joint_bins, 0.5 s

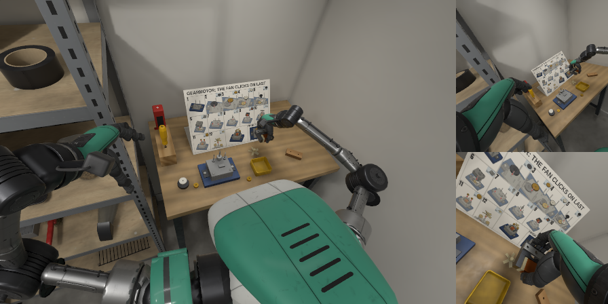R joints 100 55 -75 100 71 -76 37, 590 -216 150, -1 -1 -100, 99 12 -1, 58, tips 14 10 124, 21 83 125, 4 84 125, -13 84 122, -28 80 109. L joints 120 72 -28 112 114 -110 52, 278 254 458, 14 -37 -92, -96 17 -22, 96, tips 15 12 123, 21 -106 124, 4 -106 125, -13 -107 122, -28 -104 102. Torso joints 213. Base. Camera -25 159 850, 59 -21 -77, -21 -97 11

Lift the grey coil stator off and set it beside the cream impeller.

103 146 127 107 129 162 94 114 129 135 125 128 123 127 128 126 127 128 126 128 128 128 128 128 128 128 127 128 128 128 255 128 128 128 128 128 128 128 128 128 128 128 128 128 128 128 127 128 128 128
